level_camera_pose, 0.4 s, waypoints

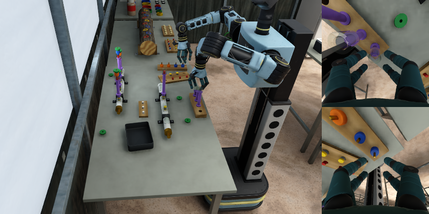R 189 827 1630, 18 97 -16, 65 0 76, 36, tips 19 -26 131, 19 26 131, -19 26 131, -19 -26 131. L 236 830 1285, 1 100 0, -76 1 65, 37, tips 19 27 131, 19 -27 131, -19 -26 131, -19 26 131. Base. Camera 904, 1 61 79, 100 -2 0
R547707657518597484565500576036t500500500i500500500m500500500r500500500 L559708571501600500424501565037t500500500i500500500m500500500r500500500 B500500500

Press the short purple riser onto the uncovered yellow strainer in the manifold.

R547707657518597484565500576037 L559714571500600500424500565011t500486500i500514500m500514500r500486500
